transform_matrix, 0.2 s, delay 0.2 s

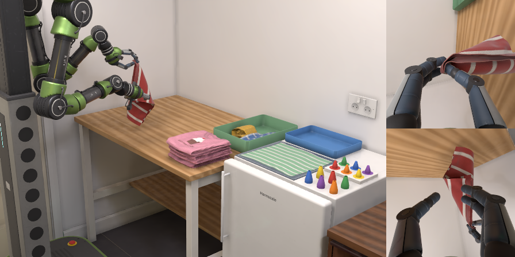R 459 -78 240, 63 62 -47, -67 74 8, 40, tips 0 -29 145, 12 28 147, -12 28 147. L 528 71 369, 89 -12 -43, -43 6 -90, 0, tips 0 -6 141, 12 -16 147, -12 -24 145. Base. Camera -856 -2229 956, 57 75 -33, 80 -61 0
right matrix: -0.399 -0.666 0.631 0.459 -0.258 0.741 0.620 -0.078 -0.880 0.084 -0.467 0.240; gripper: 0.040; thumb: 0.000 -0.029 0.145; index: 0.012 0.028 0.147; middle: -0.012 0.028 0.147
left matrix: -0.134 -0.427 0.895 0.528 -0.991 0.058 -0.120 0.071 -0.001 -0.903 -0.431 0.369; gripper: 0.000; thumb: 0.000 -0.006 0.141; index: 0.012 -0.016 0.147; middle: -0.012 -0.024 0.145
base: 0.000 0.000 0.000

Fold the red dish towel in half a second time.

right matrix: -0.339 -0.403 0.850 0.438 -0.118 0.915 0.386 -0.017 -0.933 0.030 -0.358 0.235
left matrix: -0.133 -0.427 0.894 0.527 -0.991 0.059 -0.120 0.071 -0.001 -0.902 -0.431 0.369; thumb: 0.000 -0.013 0.137; index: 0.012 -0.001 0.141; middle: -0.012 -0.023 0.144
